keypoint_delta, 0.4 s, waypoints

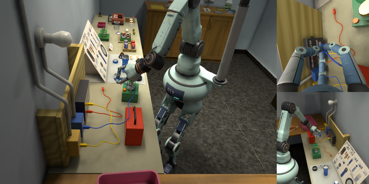R -43 659 1018, -67 67 33, 49 73 -48, 5, tips 0 -7 142, 11 4 144, -12 4 144. Base. Camera 874, 6 59 81, 100 -10 0

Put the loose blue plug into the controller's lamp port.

R431571536470489410482497423t500505497i473494482m527493482
